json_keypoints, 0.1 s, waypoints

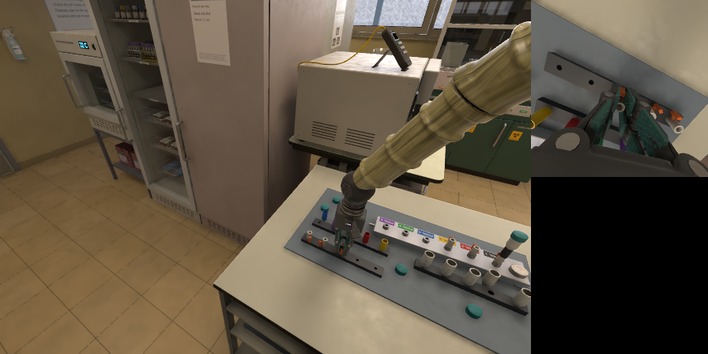R 693 -162 55, 0 0 -100, 27 96 0, 11. Base. Camera 140 11 672, 82 11 -56, 13 -99 0
{"arm": {"points": [692.7, -162.2, 175.0, 688.8, -176.8, 54.9, 697.1, -147.0, 55.0]}, "base": [0.0, 0.0, 0.000]}

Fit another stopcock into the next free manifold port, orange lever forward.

{"arm": {"points": [692.3, -160.8, 197.2, 690.0, -171.3, 77.3, 695.6, -152.0, 77.2]}, "base": [0.5, 0.0, -0.001]}
